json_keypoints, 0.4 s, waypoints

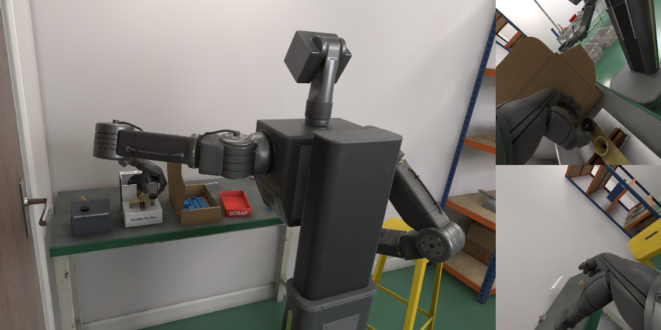R 289 -261 89, 96 28 5, 28 -96 4, 81, tips 13 -10 103, 18 89 104, 3 90 105, -11 90 102, -24 88 86. L 482 334 112, 0 0 -100, 19 98 0, 28, tips 12 -19 104, 20 -59 106, 5 -60 105, -8 -33 55, -18 -33 48. Base. Camera -693 540 653, 85 -41 -34, -40 -91 8
{"right": {"points": [174.0, -294.6, 83.0, 275.2, -212.9, 87.4, 303.0, -309.5, 91.5], "thumb": [12.6, -10.4, 103.3], "index": [17.7, 89.0, 104.3], "middle": [3.3, 89.7, 105.3], "ring": [-10.5, 89.9, 102.2], "little": [-23.6, 87.9, 85.7]}, "left": {"points": [481.4, 334.4, 231.8, 486.6, 357.5, 111.7, 477.3, 310.1, 111.9], "thumb": [12.1, -18.7, 104.3], "index": [20.1, -59.4, 105.6], "middle": [5.3, -59.8, 105.3], "ring": [-7.8, -33.3, 54.6], "little": [-18.1, -33.2, 48.3]}, "base": [0.0, 0.0, 0.000]}

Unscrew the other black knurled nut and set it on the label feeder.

{"right": {"points": [173.2, -294.4, 83.1, 274.3, -212.7, 87.8, 302.1, -309.3, 91.9], "index": [17.8, 89.0, 104.3], "ring": [-10.6, 89.9, 102.2]}, "left": {"points": [480.8, 333.7, 218.4, 493.9, 354.5, 98.4, 468.3, 312.8, 98.4], "thumb": [11.9, -18.3, 104.3], "index": [20.1, -60.0, 105.7], "middle": [5.3, -60.3, 104.5], "ring": [-7.9, -33.1, 54.8], "little": [-18.1, -33.2, 50.3]}, "base": [0.3, -0.5, 0.000]}
